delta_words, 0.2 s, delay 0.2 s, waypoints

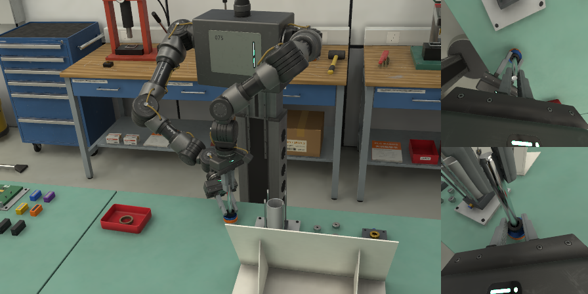R -27 973 1375, 31 50 -81, -93 0 -36, 30. L -27 877 1375, 0 100 0, -75 0 -66, 13. Camera 1018, -3 47 88, 100 6 0

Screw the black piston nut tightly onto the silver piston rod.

R up 1 tipaway 0 close 30 L left 1 ccw 34 close 13
